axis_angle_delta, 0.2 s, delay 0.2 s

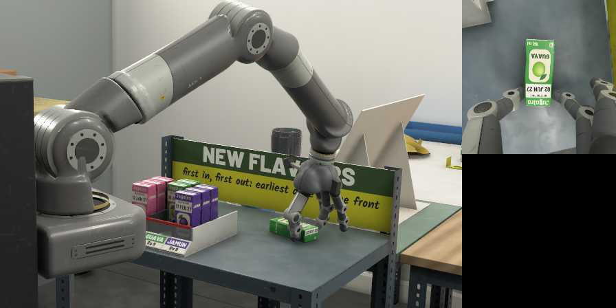R 738 117 29, 1 21 -98, 100 6 3, 46, tips 0 -37 176, 30 103 172, 0 32 178, -30 103 172. Base. Camera -526 -1129 560, 62 76 -20, 78 -63 3

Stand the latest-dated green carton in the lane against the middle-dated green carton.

position: 0.0 0.3 1.2; rotation: 0.73 0.68 -0.03 0.3; gripper: 3.2; thumb: 0.0 0.5 -0.1; index: 0.0 -0.4 0.2; middle: 0.0 -0.8 -0.2; ring: 0.0 -0.4 0.2
base: 0.0 0.0 0.0
